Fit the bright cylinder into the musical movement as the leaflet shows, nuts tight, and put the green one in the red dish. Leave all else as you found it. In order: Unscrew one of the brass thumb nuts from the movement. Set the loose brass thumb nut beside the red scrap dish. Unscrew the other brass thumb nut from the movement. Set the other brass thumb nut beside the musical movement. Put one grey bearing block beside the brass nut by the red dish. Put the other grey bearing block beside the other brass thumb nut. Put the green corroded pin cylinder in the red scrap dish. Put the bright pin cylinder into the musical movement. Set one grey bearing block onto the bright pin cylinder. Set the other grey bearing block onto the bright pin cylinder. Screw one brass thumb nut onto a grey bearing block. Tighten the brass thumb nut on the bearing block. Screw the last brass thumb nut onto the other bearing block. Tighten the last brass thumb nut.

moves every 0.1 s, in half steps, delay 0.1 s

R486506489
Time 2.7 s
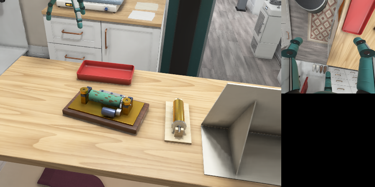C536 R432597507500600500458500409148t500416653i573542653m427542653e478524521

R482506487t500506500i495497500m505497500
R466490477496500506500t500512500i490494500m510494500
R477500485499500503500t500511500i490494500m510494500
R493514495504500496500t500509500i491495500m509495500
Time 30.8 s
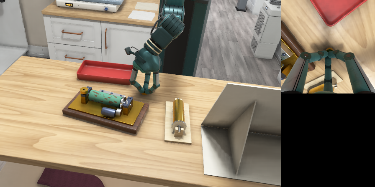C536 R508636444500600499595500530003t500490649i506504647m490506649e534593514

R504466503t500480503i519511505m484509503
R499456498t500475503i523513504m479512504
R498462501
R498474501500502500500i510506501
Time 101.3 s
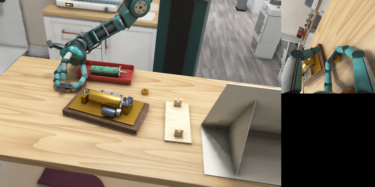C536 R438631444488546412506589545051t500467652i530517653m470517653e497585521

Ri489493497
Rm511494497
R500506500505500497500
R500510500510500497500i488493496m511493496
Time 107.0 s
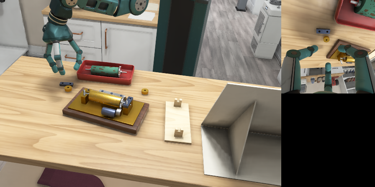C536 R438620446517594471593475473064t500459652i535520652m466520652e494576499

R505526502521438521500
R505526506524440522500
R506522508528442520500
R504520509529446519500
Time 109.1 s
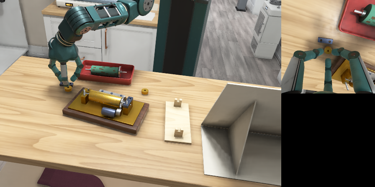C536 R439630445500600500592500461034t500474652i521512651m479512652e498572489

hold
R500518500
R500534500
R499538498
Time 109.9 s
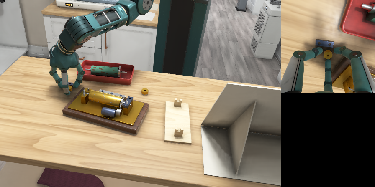C536 R439638445500600501592500462038t500473652i523514652m477514652e498571488

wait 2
Rt500503500i498499500m502499500
Rt500505500i496498500m504498500
Rt500505500
Rt500505500i496498500m504498500
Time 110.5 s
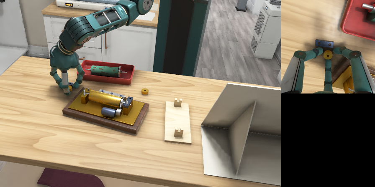C536 R439638445500600500592500462034t500475652i522513652m478513652e498571488

Rt500505500i496498500m504498500
Rt500505500i496498500m504498500
Rt500505500i496498500m504498500
Rt500499500i496498500m501500500
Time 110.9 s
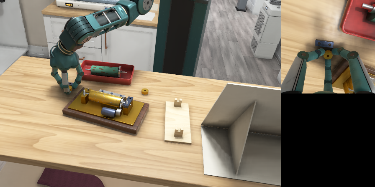C536 R439638445500600500592500462023t500481653i517510652m482510653e498571488

Rt500502499i498499499m503498499
Rt500506497i494497497m507496496
Rt500510496i492495495m511494495
Rt500507497i493496497m508495496
R500498500
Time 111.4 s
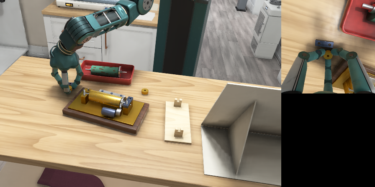C536 R439638445500600500592500462021t500482652i516509652m483510652e498571488

R500476500
R495454503500498500500
R479452521500490500500
R459466544499480498500
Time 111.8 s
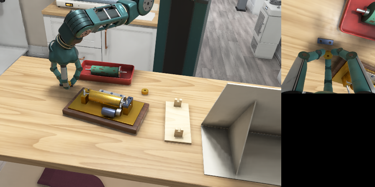C536 R437630447500600500593500464021t500482652i516509652m483510652e498572490

R440486565499472498500
R429500574498468501500
R440522565500472500500t500507497i493495496m508495496
R457536545500480500500t500508496i491495495m509494495
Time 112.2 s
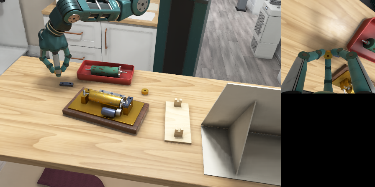C536 R426629460500600500598500482021t500482652i516509652m483510652e495575497

R479546521501490502500t500509496i490494495m510493495
R495548507i491494495m510493495
R500532500m510493495
R500514500498500501500m510493495
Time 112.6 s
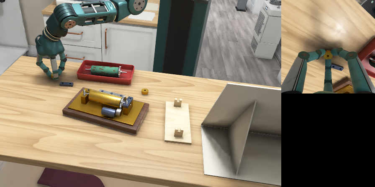C536 R422638464500600500599500489020t500482652i516509652m483510652e493576501

hold
hold
Rt500507497i493496496m508495496
Rt500502499i498498499m503498499
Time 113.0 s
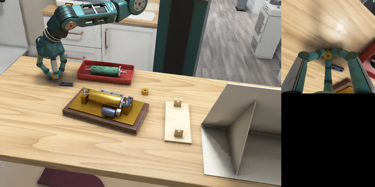C536 R422638464500600499599500489020t500482652i516509652m483510652e493576501

R500502500t500499500i501500500m499500500
R500498500t500498500m499501500
R499480498t500498500i502501500m498501500
R501462497500496500500t500498500i502501500m498501500
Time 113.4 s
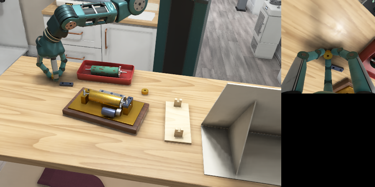C536 R422637464500600500599500489024t500480653i517510652m482511652e493576502

R510458488500484500500t500494500i505503500m495503500
R523468480502470499500t500489500i510506500m491505500
R534478470500456500500t500485500i514508500m487508500
R541486465500446500500t500485500i513508501m488507500
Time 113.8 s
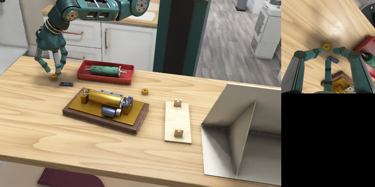C536 R426629460500600500600500509044t500469653i526515652m474515652e496578502

R542494464500446500500
R537498466499450498500i505503500
R529502473499460498500t500499500i502501500m498501500
R520504481500472500500
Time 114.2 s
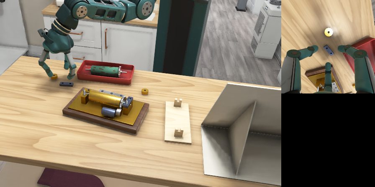C536 R434627453500600500590500544064t500460653i535520652m466520652e500581503

R511504490500484500500
hold
hold
hold
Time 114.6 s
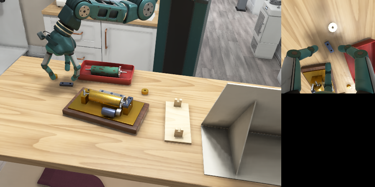C536 R436628452500600500587500550064t500460653i535520653m465520652e501581503

Rt500498501i502501501m498501501
Rt500487503i511506503m489506503
Rt500473503i525514503m475514503
Rt500466501i533519500m467519500
Rt500471498i528516497m472516497
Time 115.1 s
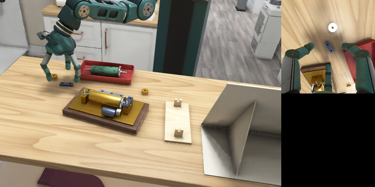C536 R435628452500600500587500550101t500441656i551529656m450529656e501581503

Rt500480496
hold
hold
hold
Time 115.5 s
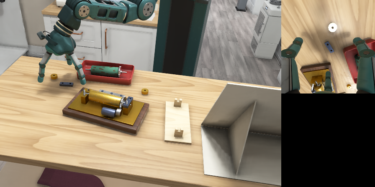C536 R435628452500600500587500550148t500415652i572542653m428542653e501581503

Rt500512500i496498500m504498500
Rt500515500i491495500m509495500
Rt500512500i491495500m510494500
Rt500507499i491495499m509495499
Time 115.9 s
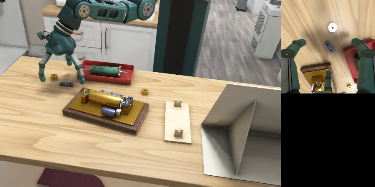C536 R435628452500600500587500550134t500427653i566538653m434538653e501581503

Rt500505500i491495499m509495499
Rt500504500i491495500m509495500
Rt500505500i490494500m510494500
Rt500506500i489494500m511494500
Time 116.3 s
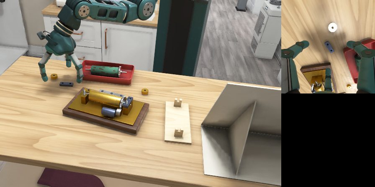C536 R435628452500600500587500550113t500434652i556532653m445532652e501581503

Rt500507500i490494500m510494500
Rt500508500i490494500m510494500
Rt500508500i490494498m510494497
Rt500508500i490494494m510494493
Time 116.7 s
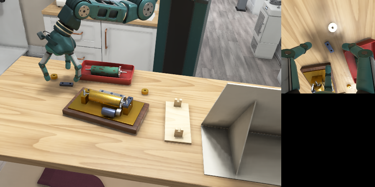C536 R435628452500600500587500550085t500444652i542524652m459524652e501581503

Rt500508500i490494489m510494489
Rt500510500i489494486m511494487
Rt500512494i490494489m510494490
Rt500512490i496498494m504498495
